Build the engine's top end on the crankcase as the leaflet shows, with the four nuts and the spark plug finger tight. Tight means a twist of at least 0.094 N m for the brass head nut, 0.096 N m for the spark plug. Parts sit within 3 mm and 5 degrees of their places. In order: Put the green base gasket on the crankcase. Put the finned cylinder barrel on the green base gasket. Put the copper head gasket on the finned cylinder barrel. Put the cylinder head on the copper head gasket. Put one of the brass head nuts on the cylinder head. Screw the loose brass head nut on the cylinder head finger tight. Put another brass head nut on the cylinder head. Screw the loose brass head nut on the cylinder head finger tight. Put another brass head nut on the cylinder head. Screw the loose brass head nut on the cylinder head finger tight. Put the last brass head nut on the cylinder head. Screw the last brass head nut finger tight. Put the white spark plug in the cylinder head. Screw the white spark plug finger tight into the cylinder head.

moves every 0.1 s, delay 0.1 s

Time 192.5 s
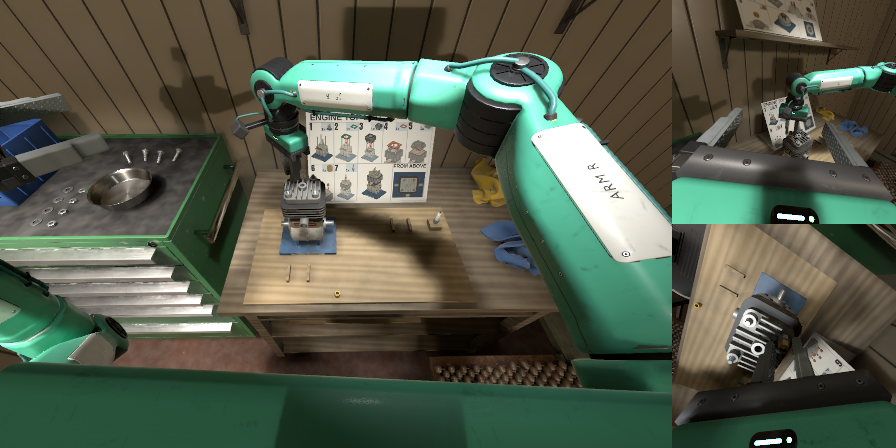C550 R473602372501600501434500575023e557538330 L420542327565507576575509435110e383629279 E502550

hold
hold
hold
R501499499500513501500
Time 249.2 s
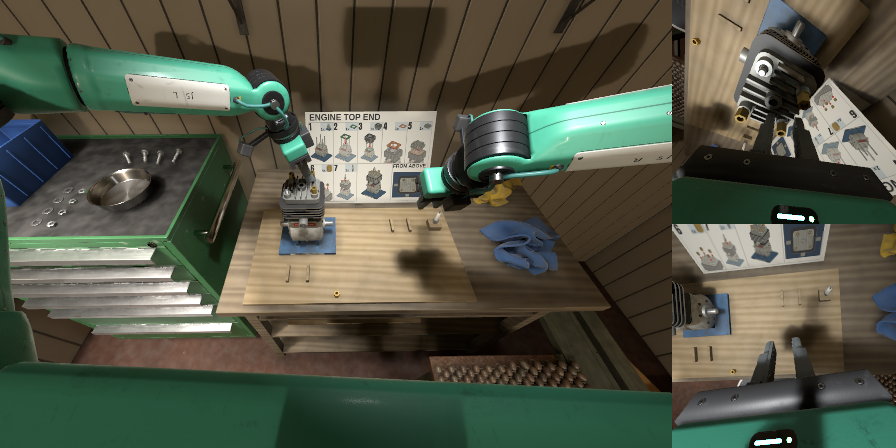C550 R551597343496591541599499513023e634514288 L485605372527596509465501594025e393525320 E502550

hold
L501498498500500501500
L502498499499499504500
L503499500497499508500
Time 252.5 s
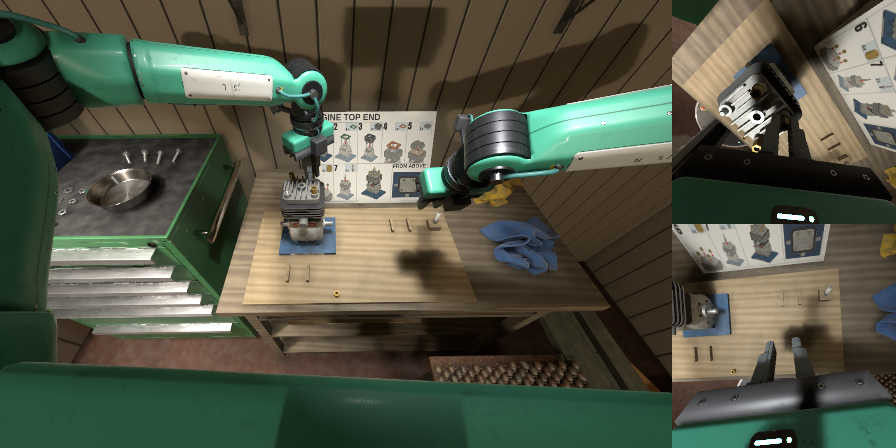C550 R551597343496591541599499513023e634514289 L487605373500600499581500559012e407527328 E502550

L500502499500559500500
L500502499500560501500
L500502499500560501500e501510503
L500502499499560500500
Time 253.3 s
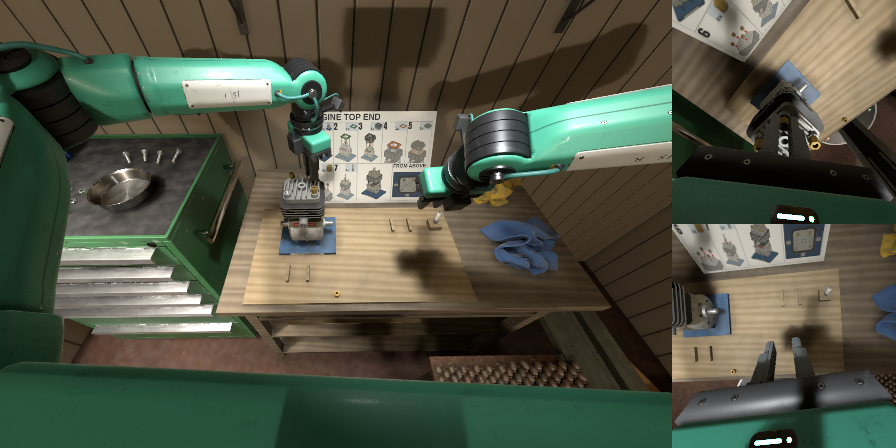C550 R551597343496591541599498513023e634513288 L487604372500600499547499412012e405535329 E502550

L501501499500560500500
L501501499500560501500
L501501499500559500500
L501501499500559500500e502506502
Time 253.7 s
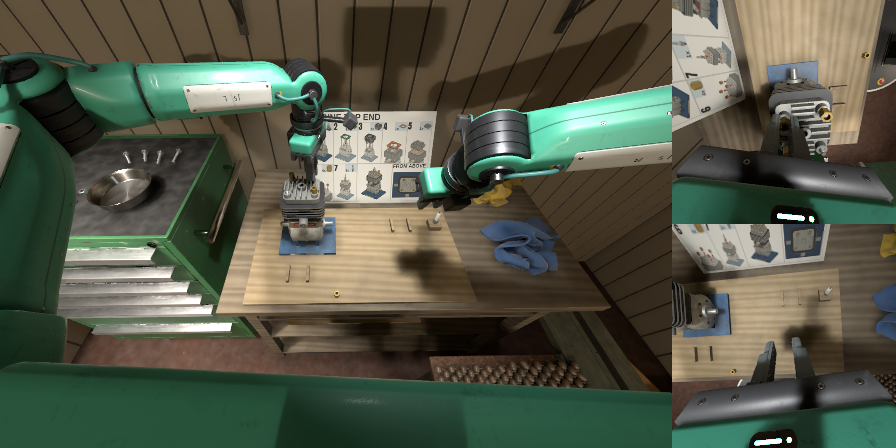C550 R551597343496591541599499513023e634514289 L487605373500600499463499407012e405538330 E502550

L501501499500560500500
L501501498499560500500
L501501498499560501500
L501501498500560500500
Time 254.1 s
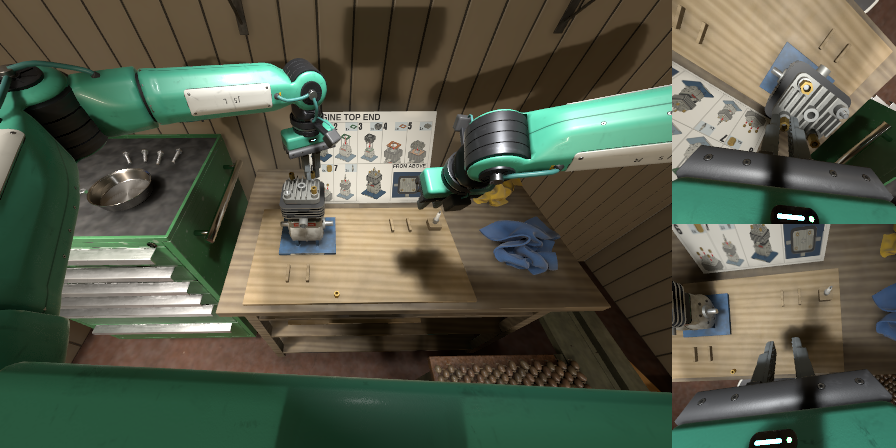C550 R551597343496591541599499513023e634514288 L487605373500600499405500467012e404541330 E502550

L501501498500560500500e502507502
L501501498500559500500
L501501498499559500500
L501501498499556501500
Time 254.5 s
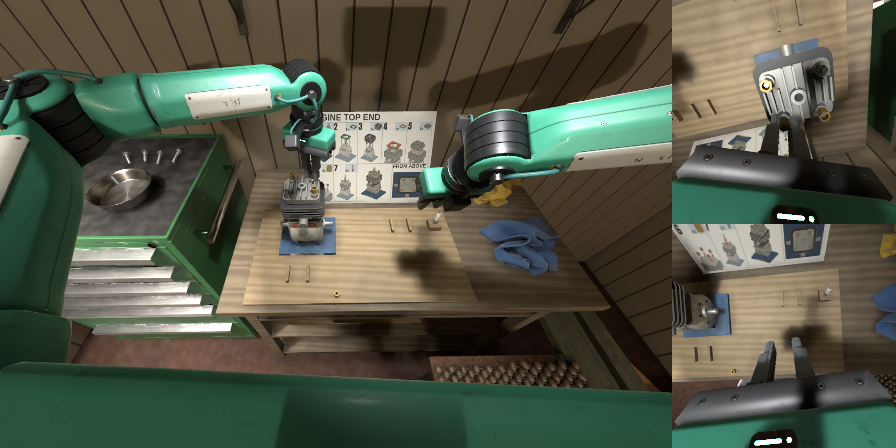C550 R551597343496591541599499513023e634514288 L487605373500600500414500550012e404543330 E502550

L501501498500536501500e502503501
L500501498500514500500
hold
hold
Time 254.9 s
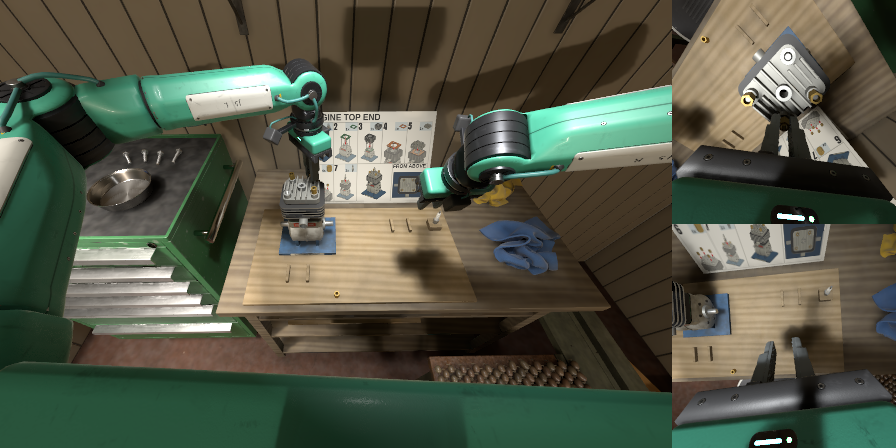C550 R551598343496591541599499513023e634514288 L487605372500600499442501581012e404544330 E502550

L500501499500500500511
hold
hold
hold
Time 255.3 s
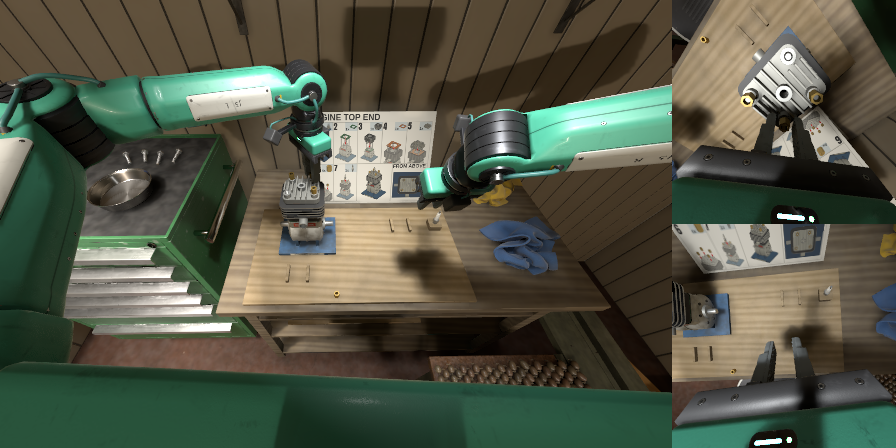C550 R551597343496591541599499513023e634514288 L487605372500600499442501582023e404545330 E502550

L500499498500496500500
L500499498500476500500
L500498499500455500500
L499498500501443500500e502495500
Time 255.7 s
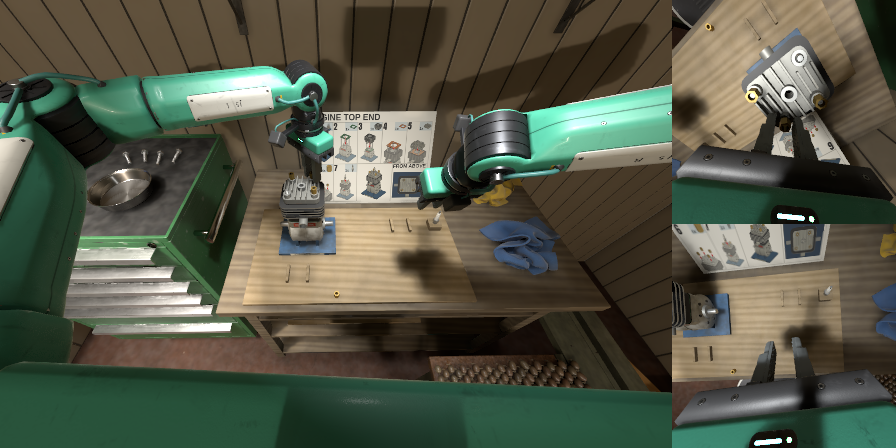C550 R551597343496591541599499513023e634514288 L487605372500600499425501566023e404545330 E502550

L499498499501440500500
L500498498500440499500e503492500
L500499498500441499500
L499499499501441500500
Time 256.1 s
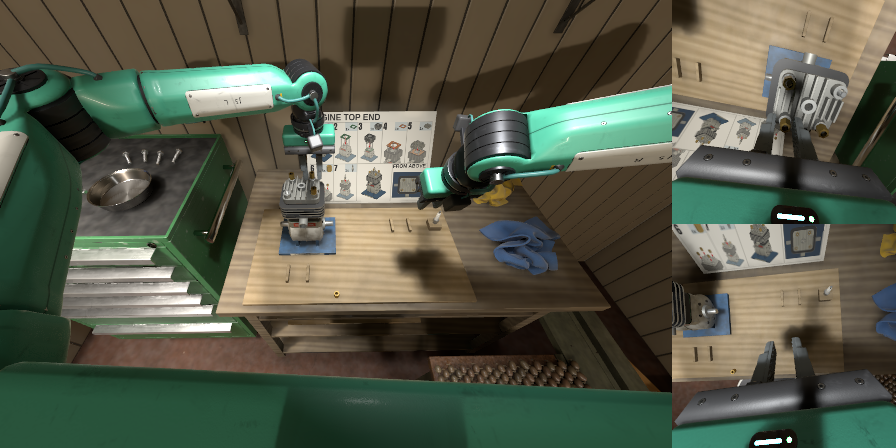C550 R551597343496591541599499513023e634514288 L487605372500600499401500486023e404542330 E502550

L499499499500440500500
L500499499500440499500
L500499499501440499500e503494500
L499499499501440500500
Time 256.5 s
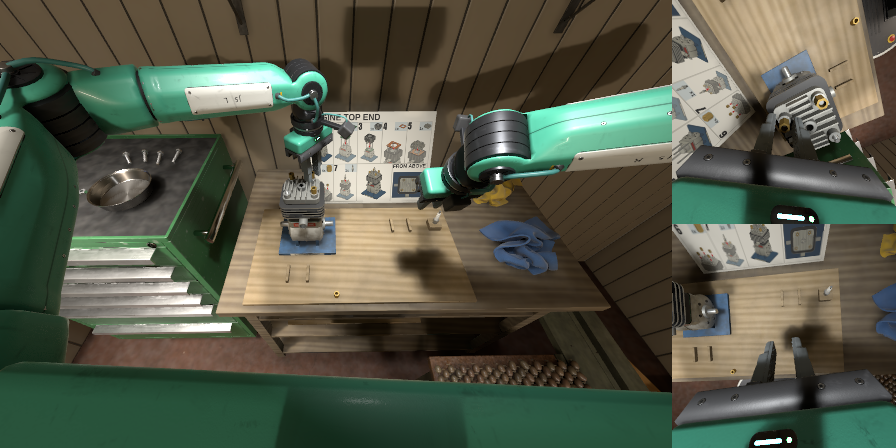C550 R551598343496591541599499513023e634514288 L488605372500600499447499415023e405540330 E502550

L499498499500441500500
L499499499500441500500
L499499499501440500500e503491499
L499499499501440500500
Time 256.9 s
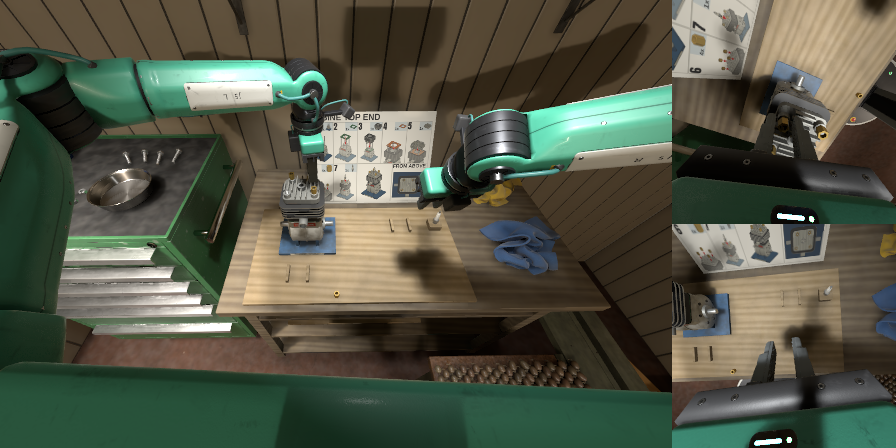C550 R551597343496591541599499513023e634514288 L487605372499600499531499405023e405537329 E502550

L500498499501440499500
L500500499500440499500
L499499499500441500500e504492499
L499499499500441500500
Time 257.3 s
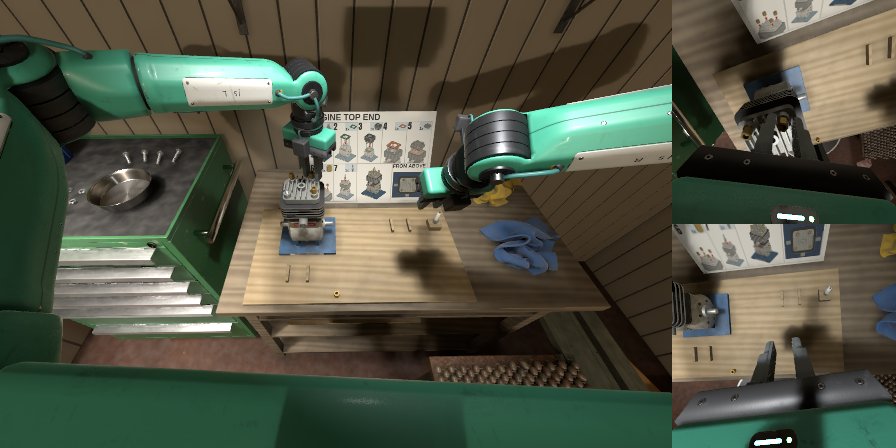C550 R551597343496591541599499513023e634514288 L487605372500600499593500463023e406533329 E502550

L499498499501440500500
L499499499501440500500
L500499499501440500500e506489499
L500500498500440500500
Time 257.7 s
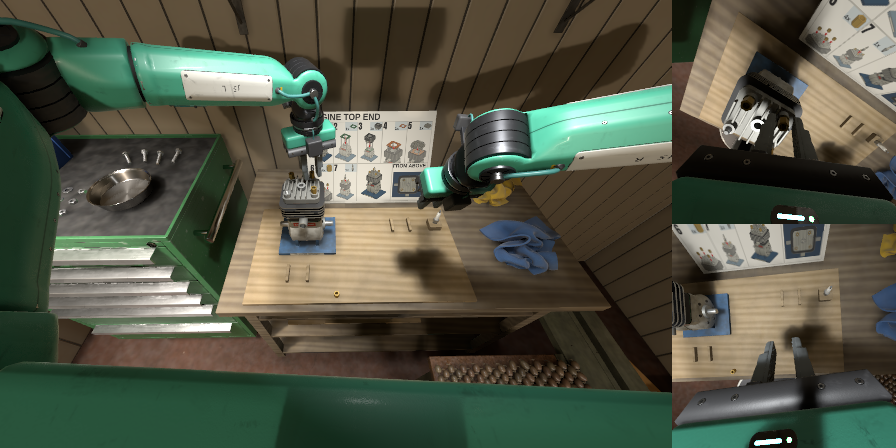C550 R551597343496591541599499513023e634513288 L487605373500600499588500548023e407529328 E502550

L499499499500445500500
L499499499500465499500
L499499499500486500500
hold
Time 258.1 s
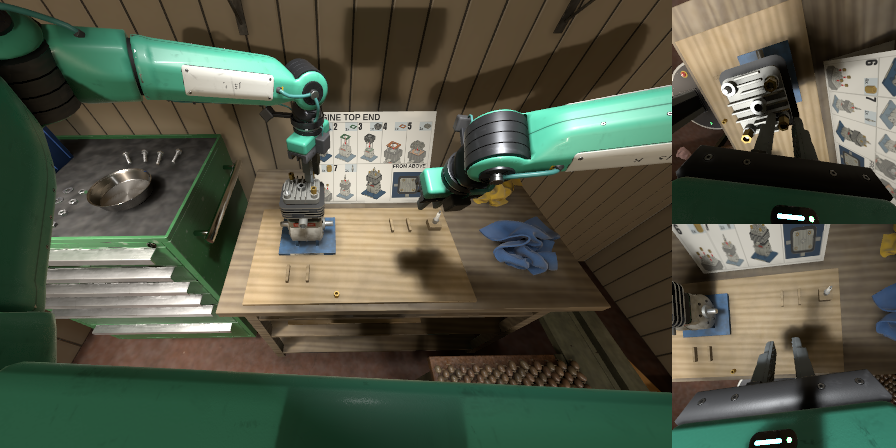C550 R550598343496591541599499513023e634514288 L487605372500600499542501591023e408525327 E502550

hold
L499499499500501500477
hold
hold
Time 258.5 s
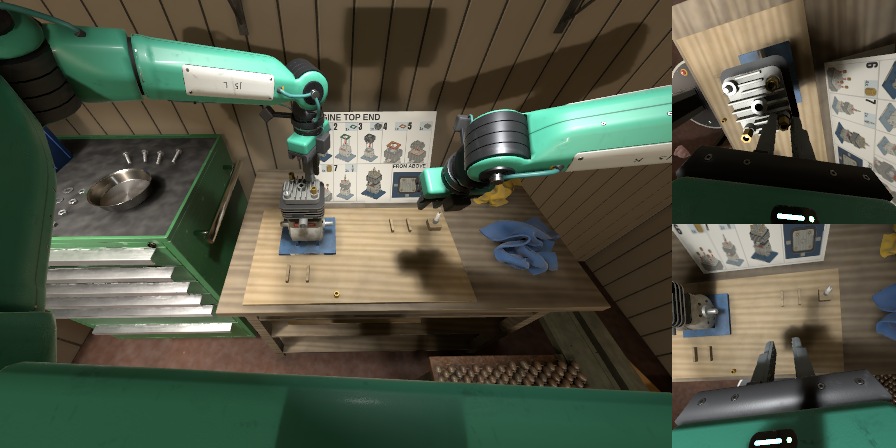C550 R551598343496591541599499513023e634514288 L487605372499600499542501591012e409525327 E502550

hold
L500499499500504500500
L500499499500524500500
L500499499500546500500e498508502
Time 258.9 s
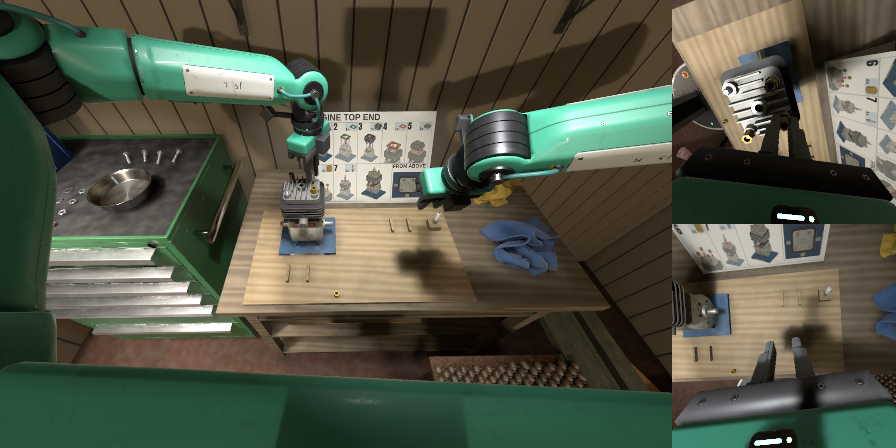C550 R551598343496591541599499513023e634514289 L487605372499600499547501588012e409525328 E502550

L500499499500557500500
L500499500500560500500
L500499500500560500500
L500499500500560500500
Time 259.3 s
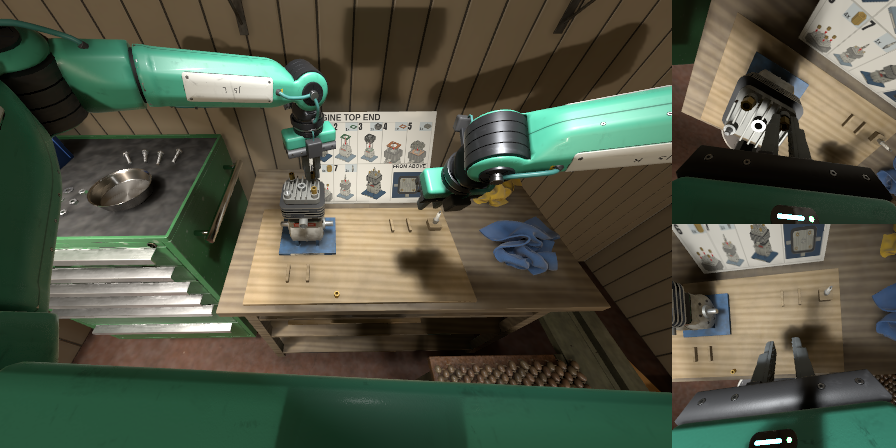C550 R551598343496591541599499513023e634514289 L487605372500600499597501525012e407529328 E502550

L500499500499560500500e500508502
L500499500499560500500
L501499500500559500500
L501499499500559500500
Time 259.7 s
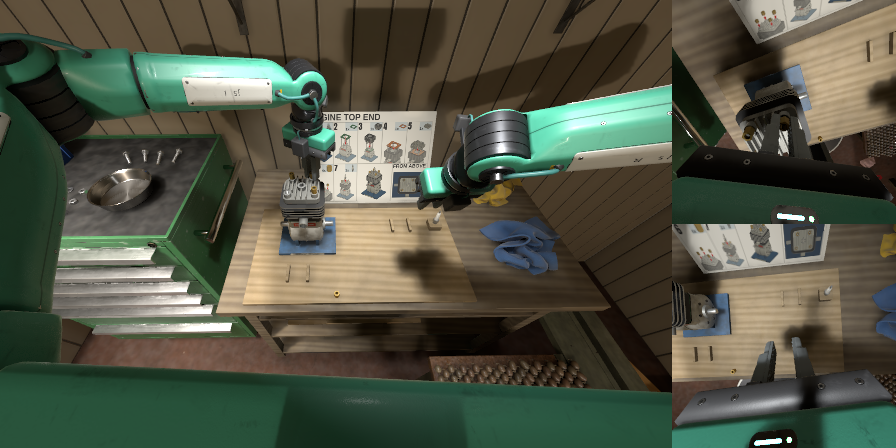C550 R551597343496591541599499513023e634514289 L487605372500600499581499442012e406533329 E502550

L501499499500560500500
L501499499500560500500
L501499499500560500500e501507502
L501499499500560500500
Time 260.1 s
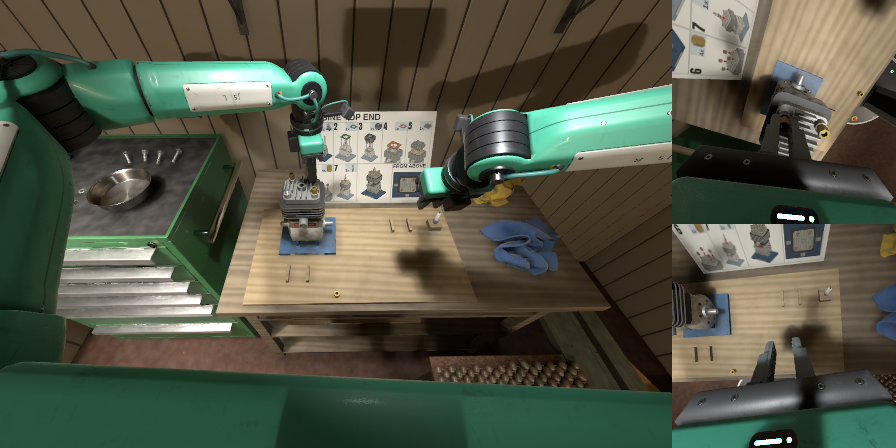C550 R551597343496591541599499513023e634514288 L487605372500600499508499400012e405537329 E502550

L501499499500560500500
L501499499500560500500
L501499499500560500500e502506502
L501499498499560500500
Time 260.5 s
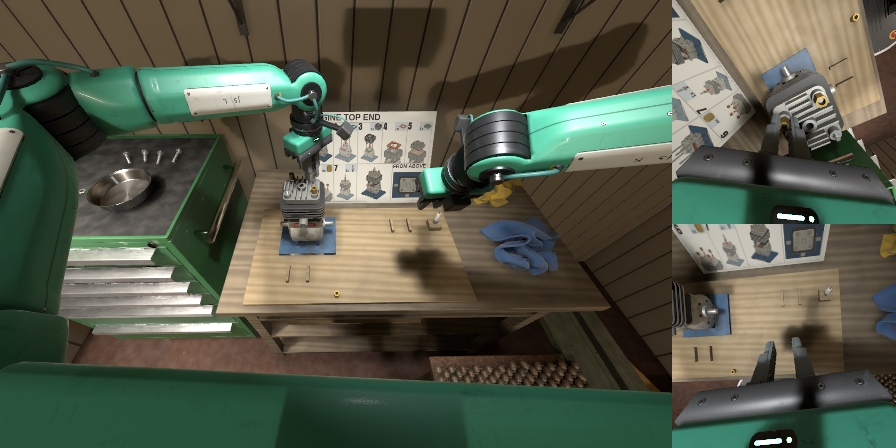C550 R551598343496591541599499513023e634514288 L487605372500600500429500430012e404540330 E502550

L501499498499560501500
L501499498500560501500
L501499498500560500500e501505501
L501499498499559500500
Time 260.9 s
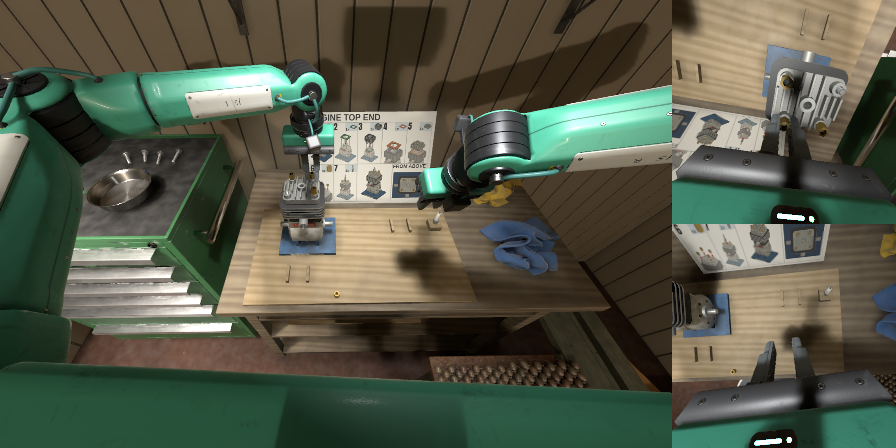C550 R551598343496591541599499513023e634514288 L487605372500600499400500510012e404543330 E502550

L501499498499559501500
L501499498500556500500
L501499498500536500500
L500499498500514500500
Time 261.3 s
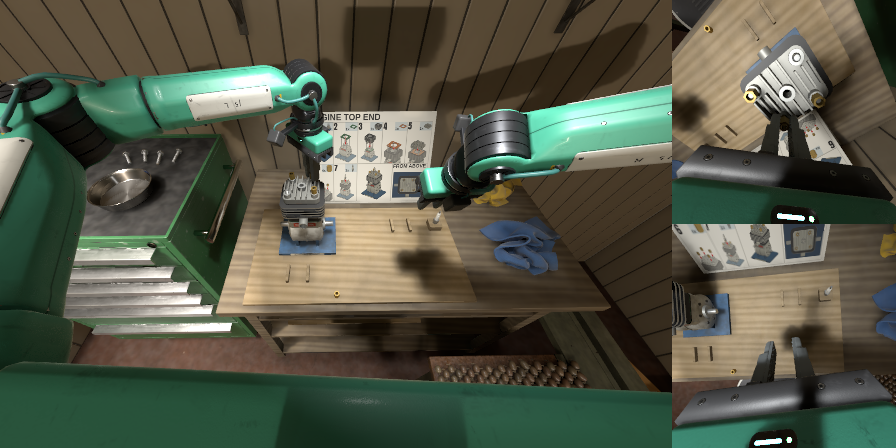C550 R551597343496591541599499513023e634514288 L487605372500600499438501579012e404545330 E502550

hold
hold
L500499499500500500511
hold
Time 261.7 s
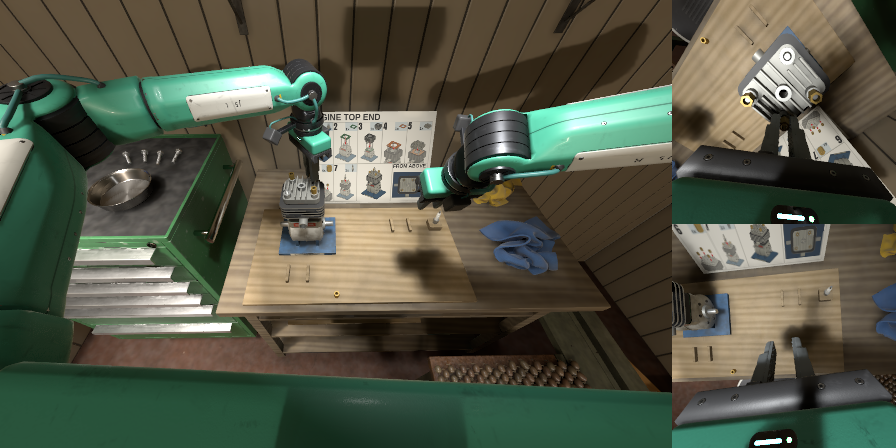C550 R551597343496591541599499513023e634514288 L487605372500600499443501582012e404545330 E502550

hold
hold
L500500499500495500500
L500500499500475500500e502496500
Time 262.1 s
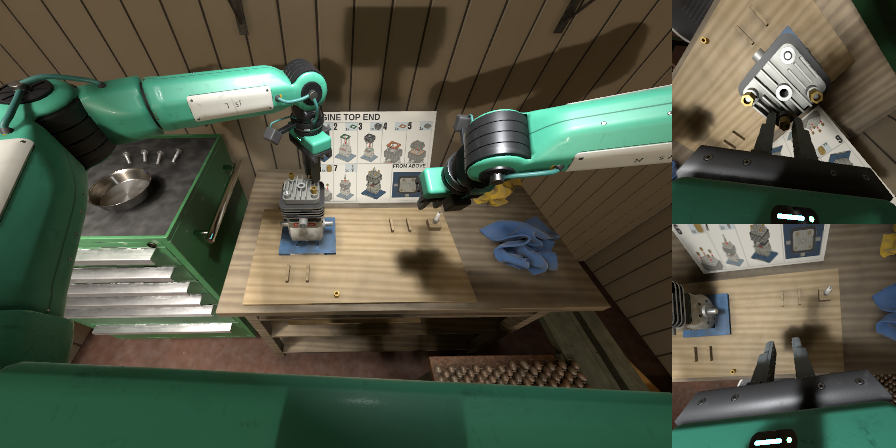C550 R551597343496591541599499513023e634514288 L487605372500600499442501582023e404545330 E502550

L499499499500454500500
L499498499501443500500
L500498498501441500500
L500499498500440499500
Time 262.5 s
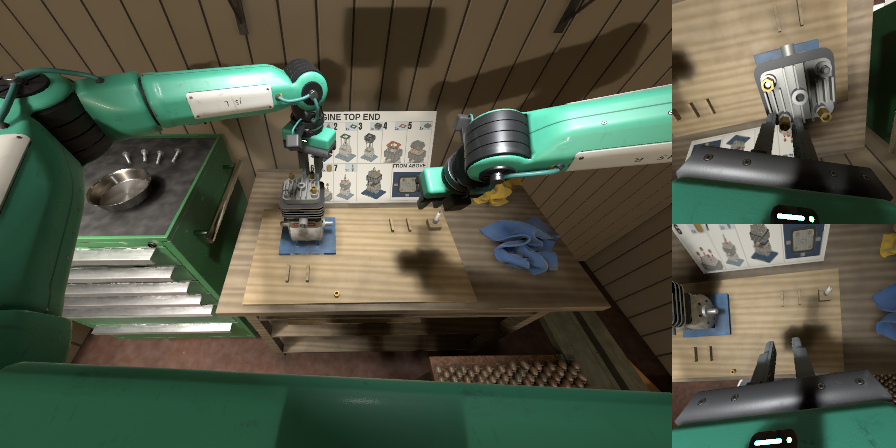C550 R551597343496591541599499513023e634513288 L487605373500600499404500529023e404543330 E502550

L499499499500440499500e502494500
L499499499500440500500
L499498499501440500500
L499499499501440500500
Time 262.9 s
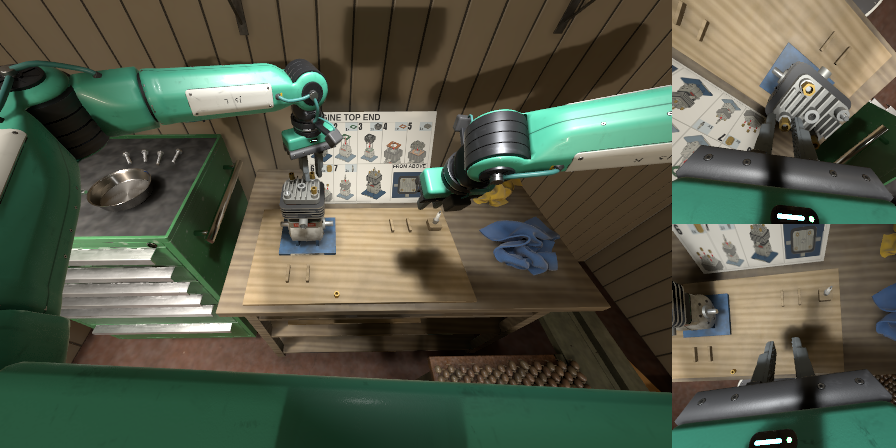C550 R551598343496591541599499513023e634514288 L487605372500600499416499445023e404541330 E502550

L499499499500441499500e503494500
L500499499500441499500
L499498499501440500500
L500498499501440500500
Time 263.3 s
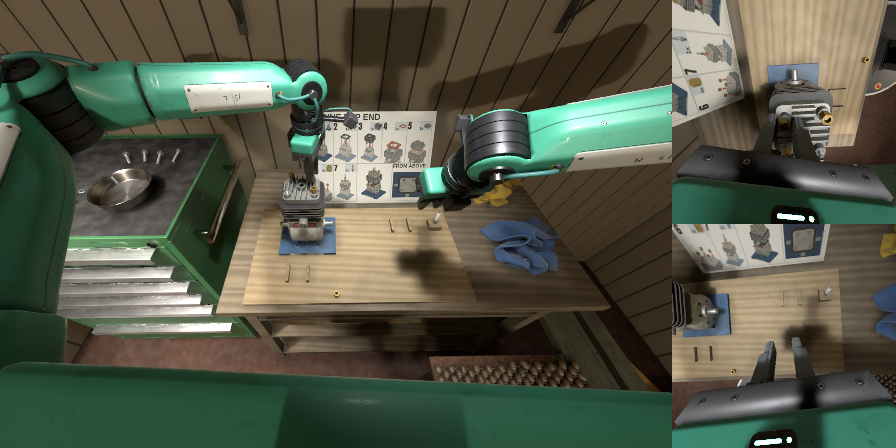C550 R551597343496591541599499513023e634514288 L487605372500600499488499401023e405538330 E502550

L500499498500441500500
L499500499500441500500e503492499
L499499499501440500500
L499498499501440500500
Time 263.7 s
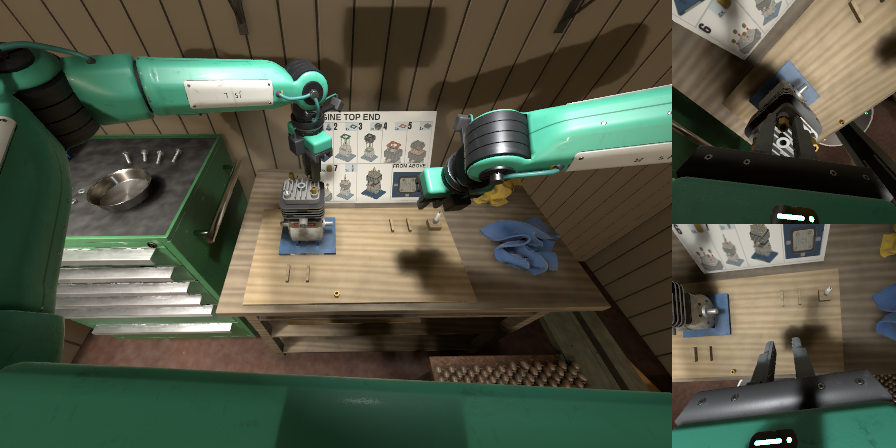C550 R551597343496591541599499513023e634513288 L487605372499600499568499427023e406535329 E502550

L499499499501440499500
L499499499501440499500e504491499
L499499499500440500500
L500499499500441500500
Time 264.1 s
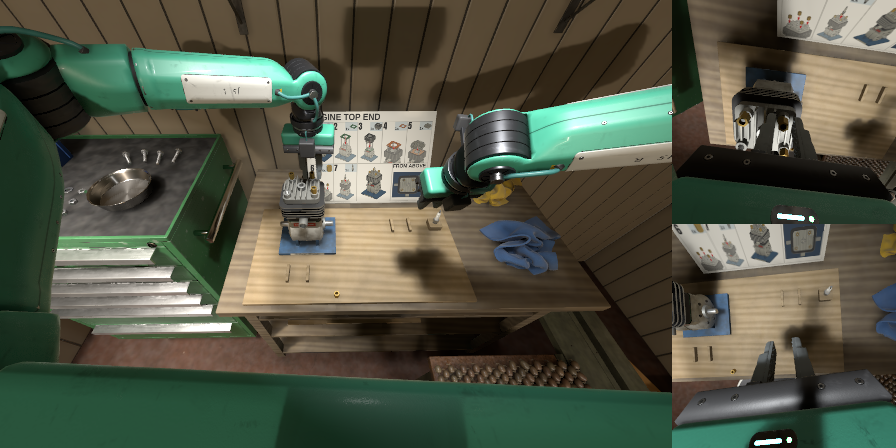C550 R551597343496591541599499513023e634513288 L487605372500600499600500506023e406531328 E502550

L500499499500441500500
L499499498500440500500
L499499499501444500500e506490499
L499499499501465500500
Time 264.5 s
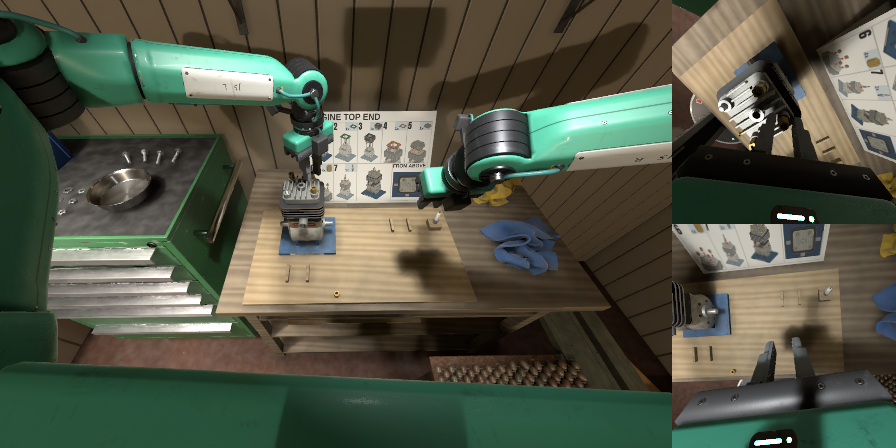C550 R551597343496591541599499513023e634513288 L487605372500600499560501580023e408527328 E502550

L500499499500487500500
hold
L499499499
hold
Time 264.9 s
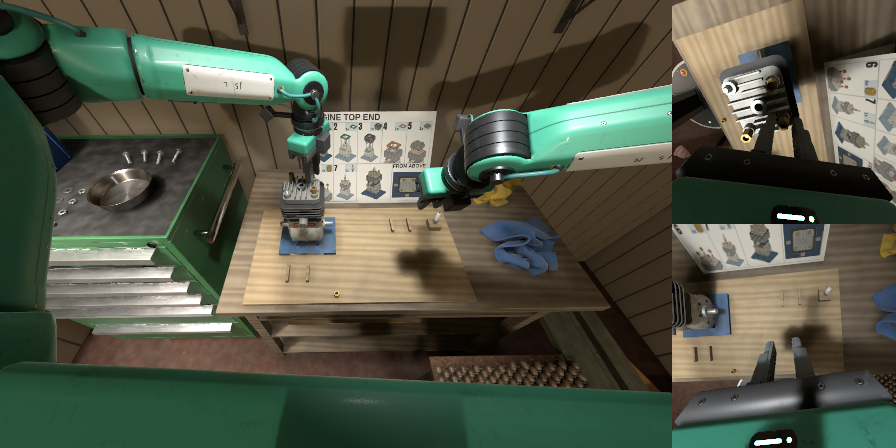C550 R551597343496591541599499513023e634514288 L487605372499600499542501591023e409525327 E502550

hold
hold
hold
L499499499
hold
hold
L499499499500500500477
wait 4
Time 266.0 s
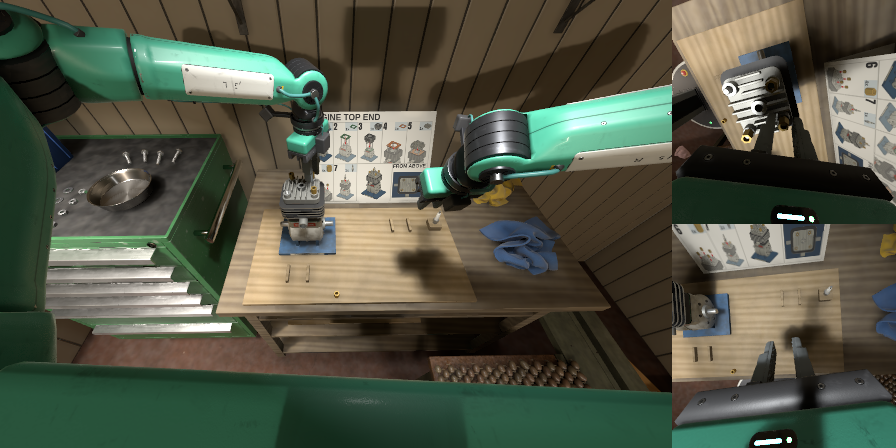C550 R551597343496591541599499513023e634514288 L487605373499600499542501591023e408525327 E502550

hold
hold
hold
L500499499500513499500
L500499499500536500500
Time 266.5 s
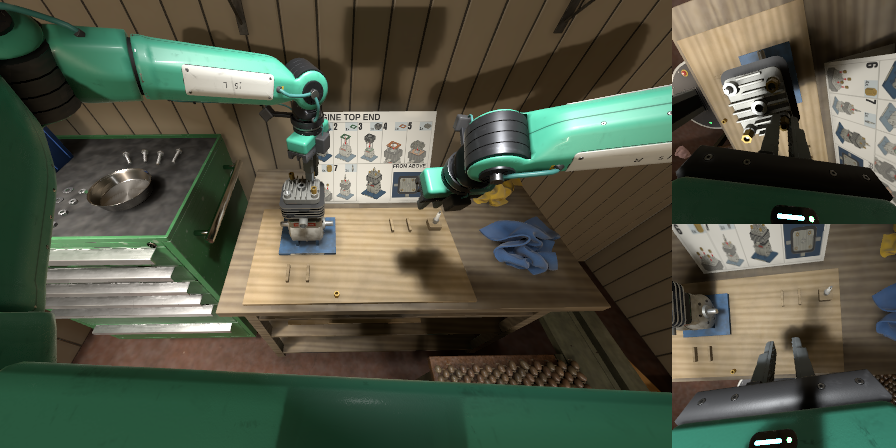C550 R551597343496591541599499513023e634514288 L487605373499600499544501590012e408525327 E502550

L500499499500553500500
L500499499500559500500e499510503
L500499499500560500500
L500499499500559500500
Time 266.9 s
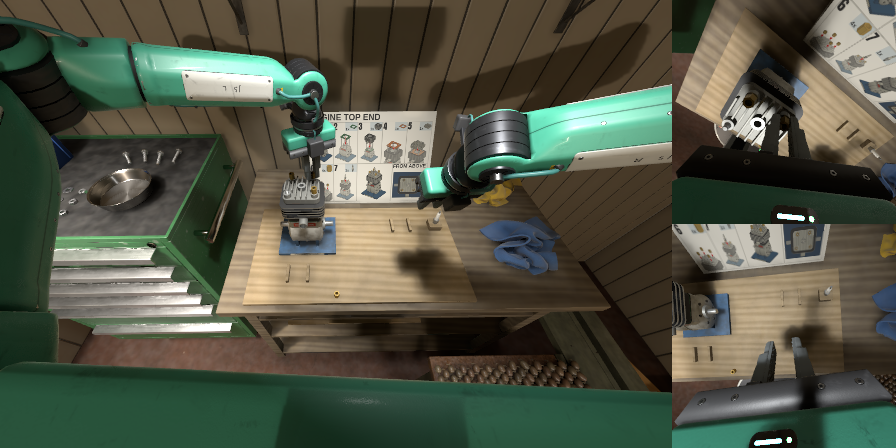C550 R551597343496591541599499513023e634514288 L487605372499600499594501535012e407529328 E502550

L500499499499559500500
L500499499499560500500
L500499499499560500500e500508502
L500499499500560500500
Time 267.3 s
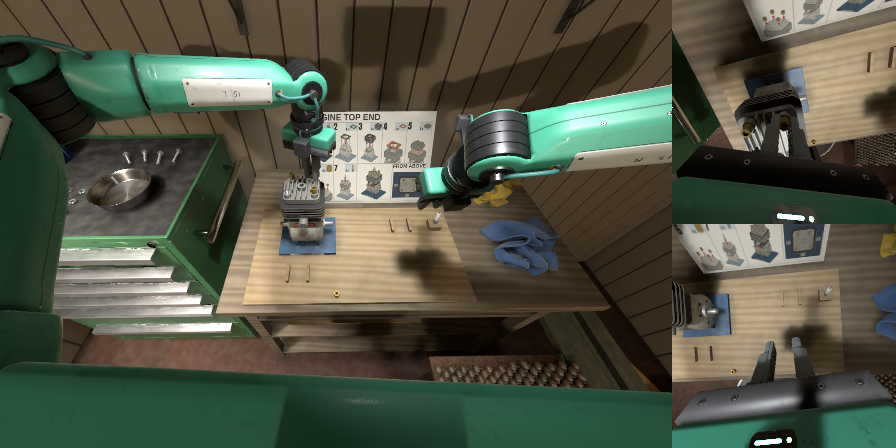C550 R551597343496591541599499513023e634514288 L487605372500600499587500451012e406533329 E502550

L500499499500560500500
L500499499500559500500
L500499499500559500500
L500499499500560500500e501507502
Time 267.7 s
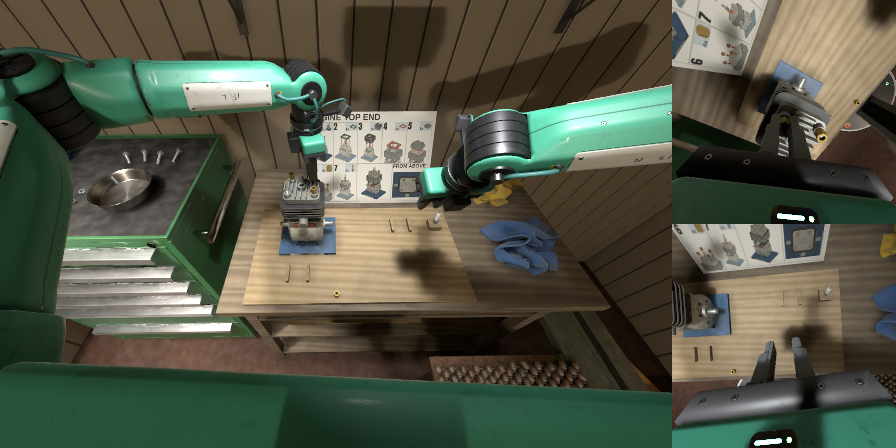C550 R551597343496591541599499513023e634514288 L487605372500600499519499402012e405537329 E502550

L500499499500560501500
L500499499500560501500
L500499499499560501500
L500499499499560500500
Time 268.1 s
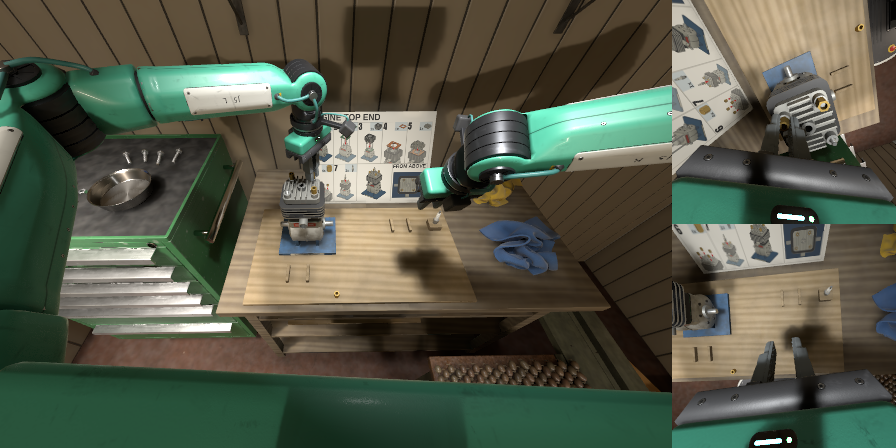C550 R551598343496591541599499513023e634514288 L487605372500600500437500423012e404540330 E502550

L500499499500559500500e501504501
L500499499500559500500
L500500499500560501500
L500500499500560501500
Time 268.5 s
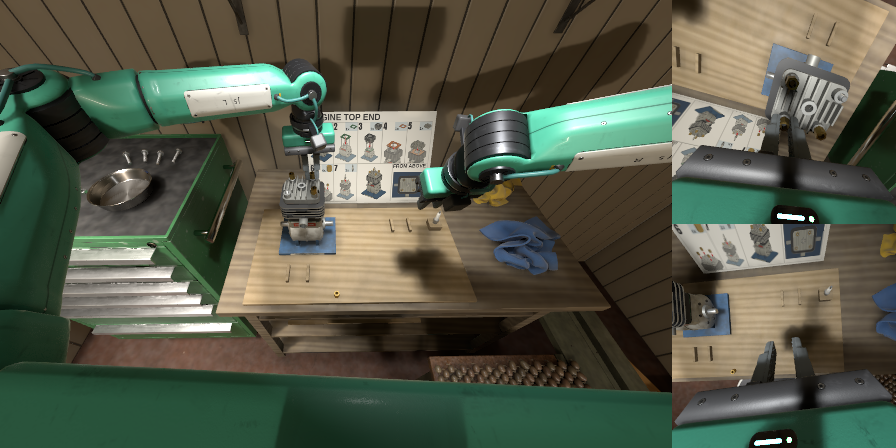C550 R551597343496591541599499513023e634514288 L487605372500600499400500498012e404542330 E502550

L500500499500560501500
L500500499500560501500e501505501
L500500499500547501500
L500500499500523501500
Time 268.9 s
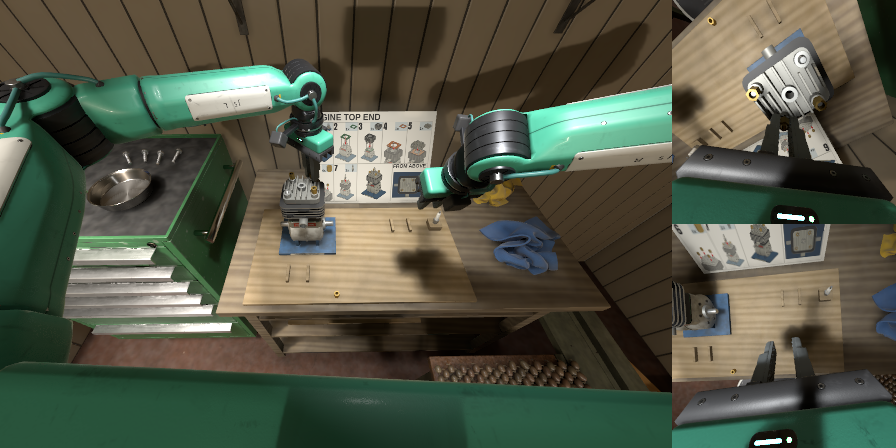C550 R551597343496591541599499513023e634514288 L487605372500600499434501575012e404544330 E502550

hold
hold
L500499499500500500511
hold
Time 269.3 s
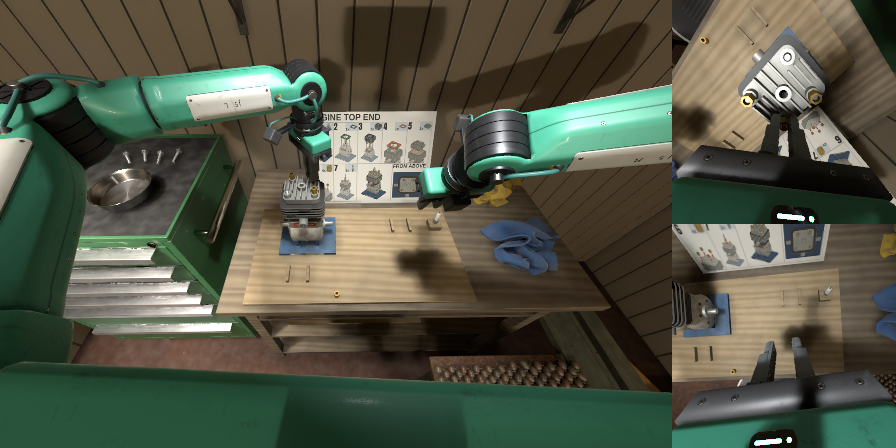C550 R551597343496591541599499513023e634514289 L487605372500600499443501582012e404545330 E502550

hold
hold
L499500498500496500500
L499499499500477500500
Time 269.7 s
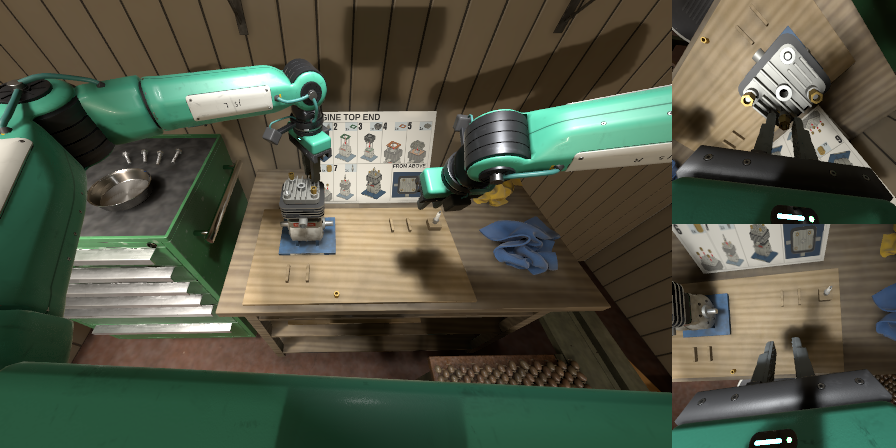C550 R551597343496591541599499513023e634514288 L487605372500600499442501582023e404545330 E502550

L499499499500456500500
L500499499500445500500e503493500
L500499499500443500500
L500498499501442500500
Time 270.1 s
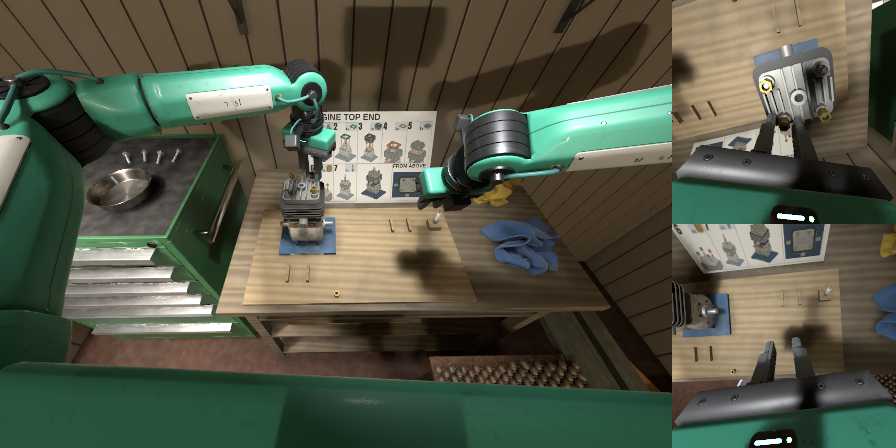C550 R551597343496591541599499513023e634513288 L487605372500600499405500532023e404543330 E502550

L499499498501442500500
L499499499501443500500
L499499499500443499500
L500499499500443499500e503493500
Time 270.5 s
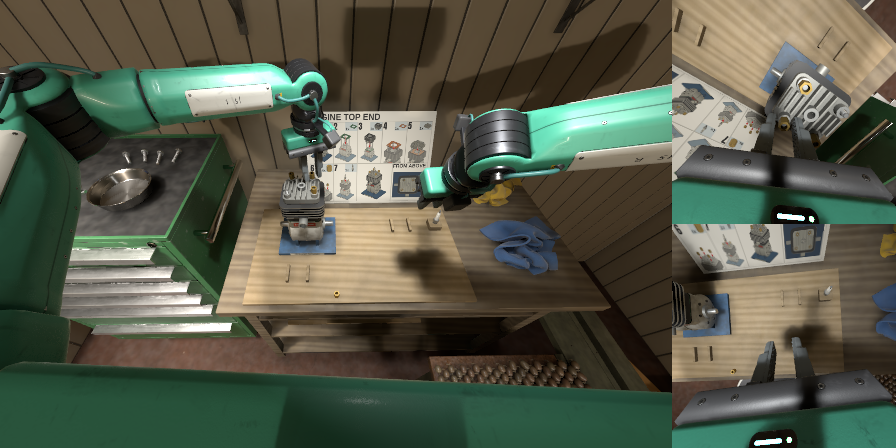C550 R551597343496591541599499513023e634513288 L487605372499600499413499451023e404541330 E502550

L499499499500443499500
L500498499501443500500
L499499499501442500500
L500499499500442500500
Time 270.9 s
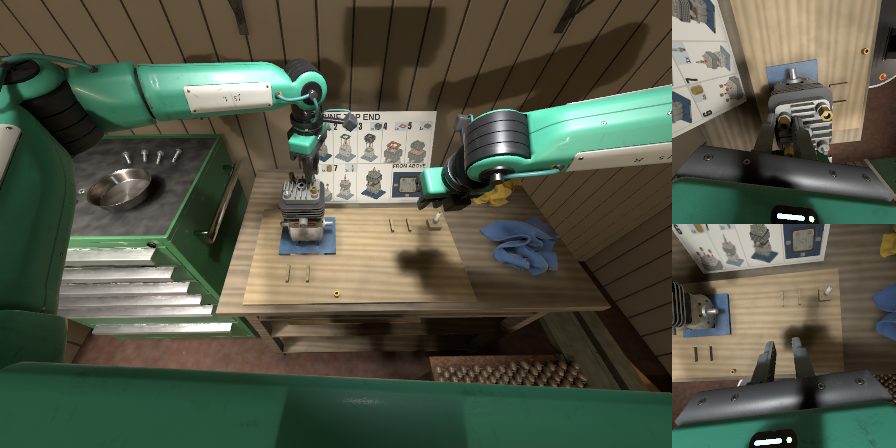C550 R551597343496591541599499513023e634514288 L487605372500600499478499402023e405539330 E502550

L499499499500443499500e503494500
L499499499501443500500
L499499498501443500500
L500499498500443500500
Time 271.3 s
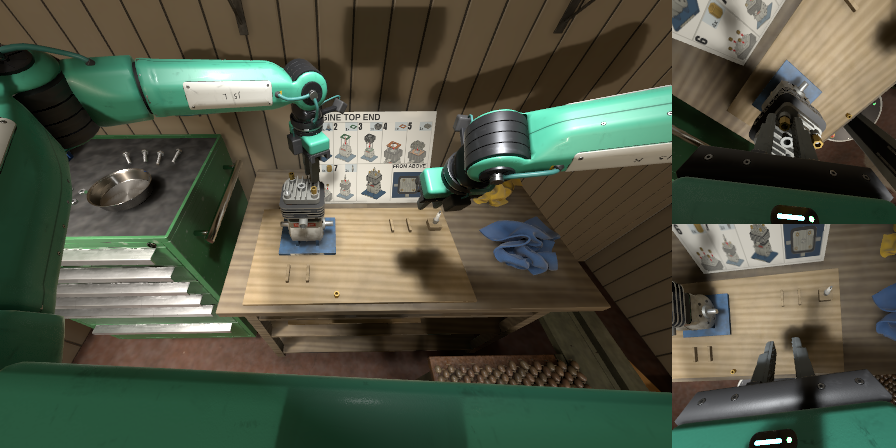C550 R551598343496591541599499513023e634514288 L487605372499600499558500419023e405536329 E502550

L499499499500443499500e503492499
L499499499501443500500
L499498499501446500500
L500499499500466500500
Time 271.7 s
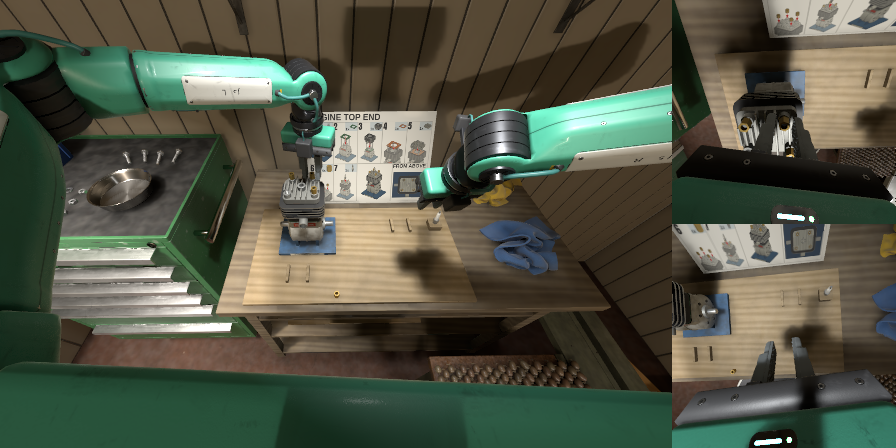C550 R551597343496591541599499513023e634514288 L487605372499600499599500488023e406532329 E502550

L499500499500487500500
hold
hold
L499498499500500500477
hold
